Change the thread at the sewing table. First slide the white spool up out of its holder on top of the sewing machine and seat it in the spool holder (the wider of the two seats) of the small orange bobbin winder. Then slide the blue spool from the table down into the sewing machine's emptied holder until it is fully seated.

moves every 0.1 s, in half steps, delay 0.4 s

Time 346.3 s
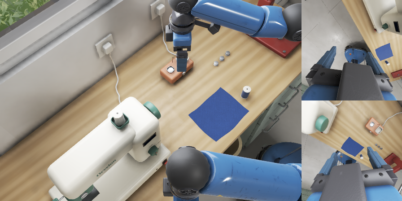C561 R513687393500600500503500600094e590653391 L510685285500600500503500600094e586652283

hold
R500504500 L500504500
R500516500e500516500 L500516500e500516500
R503532499e500534500 L502530501e500534500
R500544500e502544501 L500544500e500544500
R498552499e502546501 L498552499e503546499
R500550500e502546501 L500550500e503546499
R502544501e500544500 L502544501e502544501
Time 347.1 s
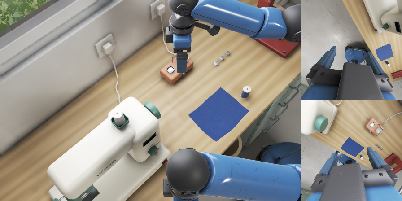C561 R514690393500600500503500600094e590654391 L510688285500600500503500600094e586653283

R502540501e500542500 L502540501e500542500
R502538501e500540500 L503538499e500540500
R501534498e500538500 L500534500e500538500
R501534498e498538499 L500534500e498538499
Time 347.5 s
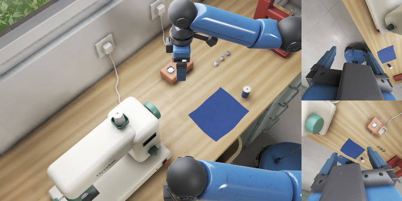C561 R513700393500600500503500600094e590664391 L510698285500600500503500600094e586663283

R500526500e497536501 L500526500e497536501
R500512500 L500512500
hold
hold
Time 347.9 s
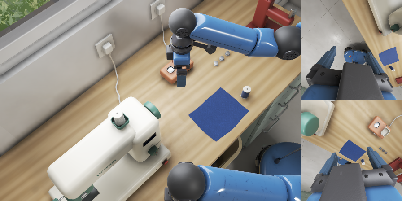C561 R514709393500600500503500600094e590673391 L510708285500600500503500600094e586672283

hold
hold
R490492488500498504500
R479482474499498511500
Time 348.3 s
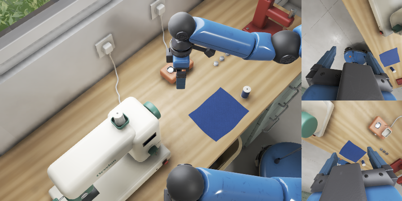C561 R513712393500600500503500600094e590677391 L510710285500600500503500600094e586677283

R467468459497494519500
R456460445497492528500
R450458439497490532500
R451460442497490534500
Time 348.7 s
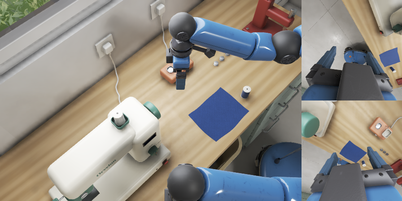C561 R512711391498600500502500600094e590677390 L510710285500600500503500600094e586677283

R451460445497490537500
R453462446497490537500
R451462445496490536500
R451462442496490536500
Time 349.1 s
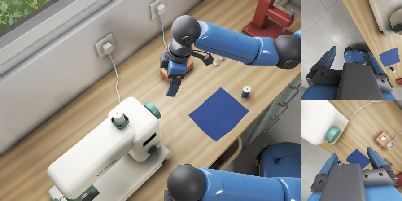C561 R502702379477597497495502600094e589677385 L510710285500600500503500600094e586676283

R449462441497490537500
R444462437498490535500
R441464435497492530500
R442468438497494523500
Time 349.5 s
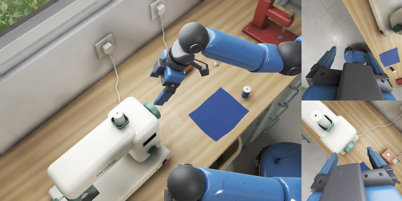C561 R491694367452587492487502599094e591678380 L510710285500600500503500600094e586677283

R451482454498496513500
R468498471500498504500
R484502488
hold
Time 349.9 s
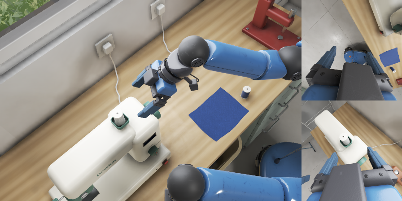C561 R479686353433573486480500598094e590676375 L510710285500600500503500600094e586677283

hold
hold
hold
hold
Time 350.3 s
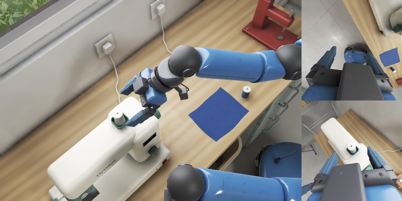C561 R472685347431571486479500598094e587670372 L510710285500600500503500600094e586677283

R489510499500500500460
R479522497500500500460
R468532493499500502460
R460540491
R463534493500500500461
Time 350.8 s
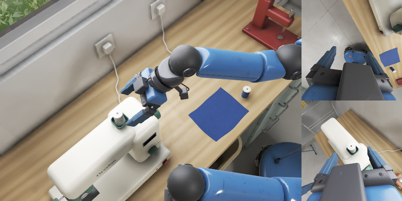C561 R473685347431571486479500598094e587670372 L510710285500600500503500600094e586677283

R476524495500500500460
R488512496500500500462
hold
R500498500
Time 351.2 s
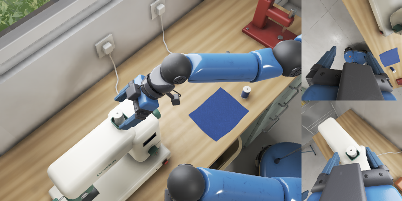C561 R466692346431570485479500598076e584664371 L510710285500600500503500600094e586677283

hold
hold
hold
hold
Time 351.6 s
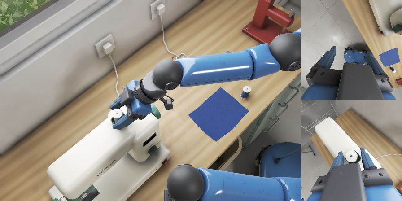C561 R462695345431571485479500598054e581658370 L510710285500600500503500600094e586677283

hold
hold
R500488500
R501472503500500500492
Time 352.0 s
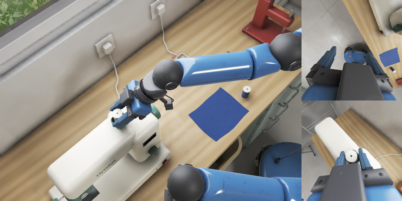C561 R462695345431571485479500598035e581658370 L510710285500600500503500600094e586677283

R508454515
R520450532
R533462559500502500500
R542480583500506500500 L502498501
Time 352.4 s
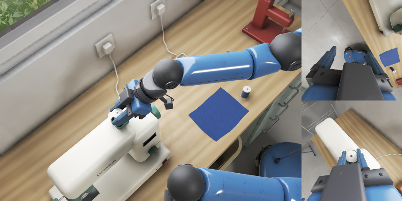C561 R462694345431571485479500598031e581658370 L510710285500600500503500600094e586677283

R548498593498508499500
R549508595498510499500
R547516595500510500500
R548520593502510501500
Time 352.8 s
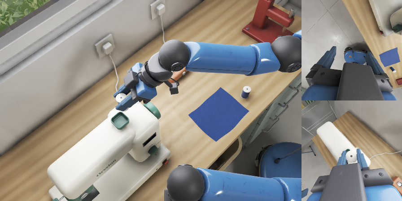C561 R467685354430570486480500598031e583664374 L510710285500600500503500600094e586677283

R548524593500512500500
R546528592501512498500
R545532589501512498500
R545536589500512500500
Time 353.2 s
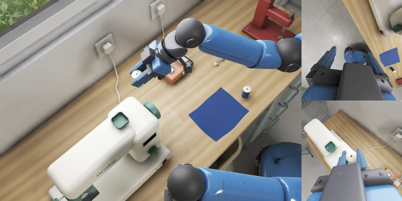C561 R478687375429570491487500599031e590678383 L510710285500600500503500600094e586677283

R546540587500512500500
R544540587500512500500
R543544584500512500500
R544548582500512500500
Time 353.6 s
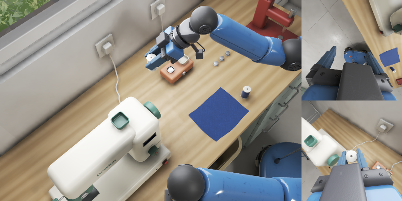C561 R488693395429571497496500600031e599688391 L510710285500600500503500600094e586677283

R542552581500512500500
R542556579500512500500
R539560575500512500500
R537566570500510500500
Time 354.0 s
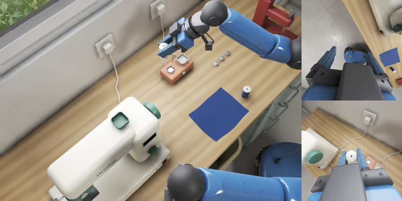C561 R498703414429571503505500600031e608696398 L510710285500600500503500600094e586677283

R534572566500510500500
R532576561502510501500
R528582552502506501500
R523588543501504498500
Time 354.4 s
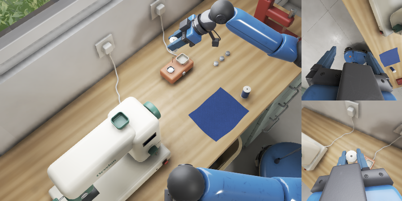C561 R507716431430571509514501599031e618702402 L510710285500600500503500600094e586677283

R516582530
R512570517500502500500
R507550508
R504532502
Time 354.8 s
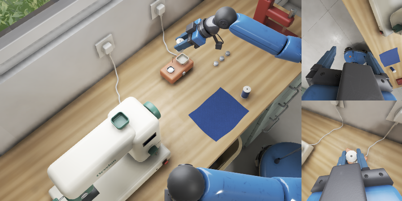C561 R512731443430570513519500598031e626706405 L510710285500600500503500600094e586677283

R500516500
hold
hold
hold
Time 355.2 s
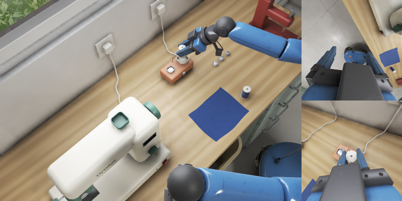C561 R515748448431571514520500598031e628707405 L510710285500600500503500600094e586677283

hold
hold
hold
R501498498
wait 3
R502502501
R505504503
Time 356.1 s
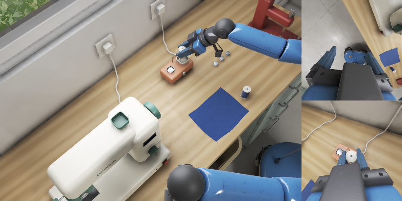C561 R515749448431571514520500598031e628707405 L510710285500600500503500600094e586677283

R507506504
R505508503
R502510501
R500512500
R500510500
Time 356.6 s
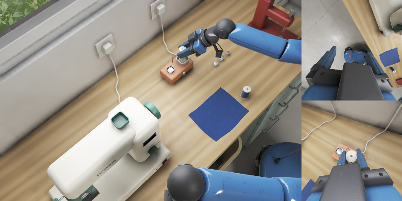C561 R516749448431571514520500598031e628707405 L510710285500600500503500600094e586677283

R501510498
R501510498
R500510500
R500510500
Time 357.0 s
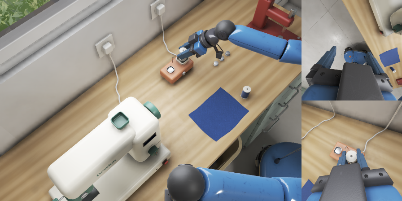C561 R516752448431571514520500598031e629707405 L510710285500600500503500600094e586677283

R502510501
R502508501
hold
R500506500
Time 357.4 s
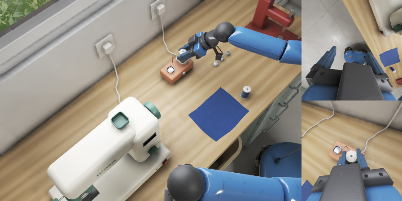C561 R516754448431571514520500598031e629707405 L510710285500600500503500600094e586677283

hold
hold
R500502500
hold
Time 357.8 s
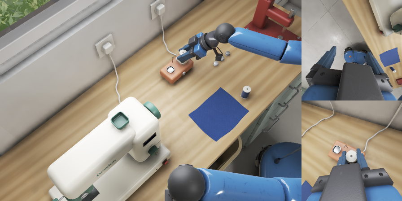C561 R516755448430570514520500598031e629707405 L510710285500600500503500600094e586677283

hold
hold
hold
hold
R500502500500500500515
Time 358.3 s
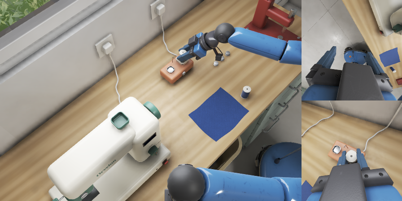C561 R516755448431570514520500598031e629707405 L510710285500600500503500600094e586677283

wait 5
R507494499
R520482496
R538466492500500500540
R557452484500500500540
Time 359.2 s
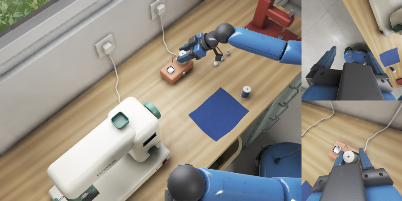C561 R516755448431570514520500598046e629707405 L510710285500600500503500600094e586677283

R575458470500500500540
R587478456500500500540
R593496448500500500540
R593504443500500500536
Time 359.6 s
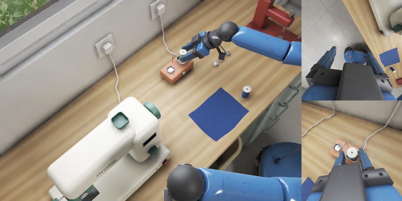C561 R520752447431571514520500598046e633709403 L510710285500600500503500600094e586677283

R594508441
R592510441
R592512441
R592514441
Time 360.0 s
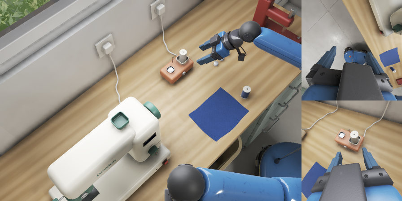C561 R539746438431571514521500598073e650715395 L510710285500600500503500600094e586677283

R590516440
R590518440
R586522442
R579524443
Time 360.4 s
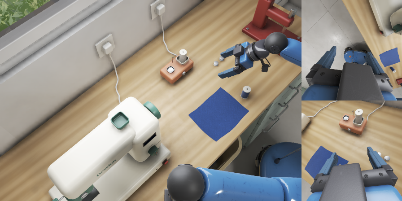C561 R559748425431571514521500598094e672715385 L510710285500600500503500600094e586677283

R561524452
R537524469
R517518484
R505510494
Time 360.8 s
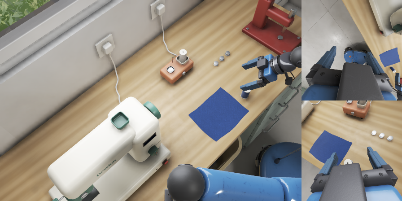C561 R579752412431571515521500598094e695710377 L510710285500600500503500600094e586677283

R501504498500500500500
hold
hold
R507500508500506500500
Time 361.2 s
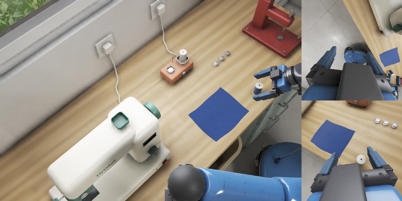C561 R589757405431571514521500598094e706705378 L510710285500600500503500600094e586677283

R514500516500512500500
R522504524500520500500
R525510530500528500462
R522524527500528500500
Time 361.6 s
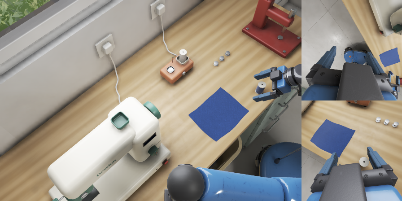C561 R589757405431571515521500598094e707705379 L510710285500600500503500600094e586677283

R516538521500524500500
R507540512
R500534504500504500460
R497520501500502500460
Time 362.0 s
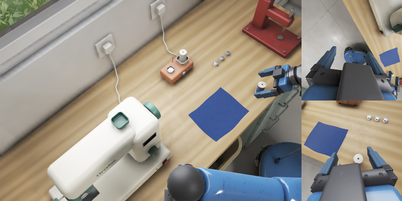C561 R593758409434571524535500594094e709704379 L510710285500600500503500600094e586677283

R497506501
hold
hold
R498484499
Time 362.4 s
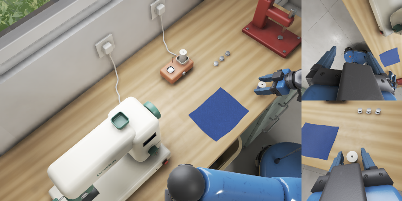C561 R595767412437571531545500589049e708704380 L510710285500600500503500600094e586677283

R491466496
R475446488
R457432479
R441426471500496500500
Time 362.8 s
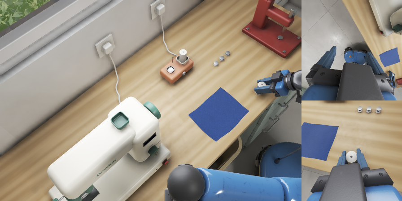C561 R594767413437571532545501589031e707705381 L510710285500600500503500600094e586677283

R432426466500490500500
R426428464500488500500
R425430463500488500500
R424434460500488500500
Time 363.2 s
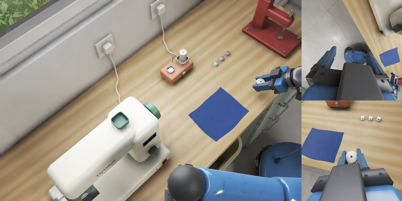C561 R589757410437571532545500589031e705706385 L510710285500600500503500600094e586677283

R422436459500486500500
R422436459500484500500
R422438459500484500500
R420440458500484500500
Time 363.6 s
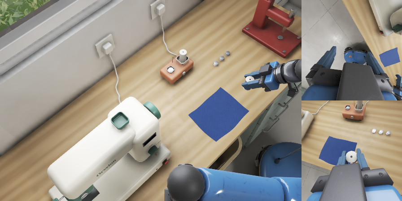C561 R574741402435571527538500592031e691712389 L510710285500600500503500600094e586677283

R420440458500484500500
R419442460500484500500
R418442457500484500500
R418442457499482502500
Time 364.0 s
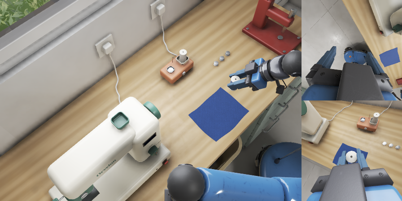C561 R556727393432571520527500596031e670716389 L510710285500600500503500600094e586677283

R418444457499482502500
R418446457500484500500
R417446457500484500500
R417448457500484500500
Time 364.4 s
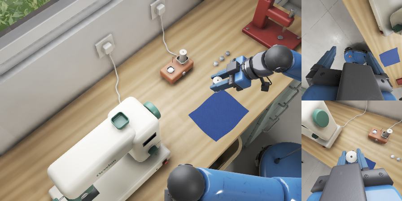C561 R538714384430571511516500599031e646714386 L510710285500600500503500600094e586677283

R417450455500484500500
R416452454499484502500
R415454456499484502500
R415456456500486500500
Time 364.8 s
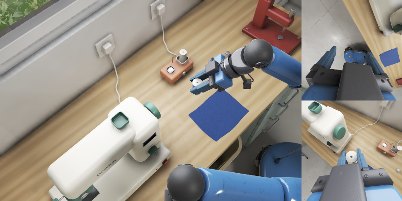C561 R520702374429571502503500600031e625707382 L510710285500600500503500600094e586677283

R413458455500486500500
R411462454499488502500
R411466454499490502500
R410476456499492502500
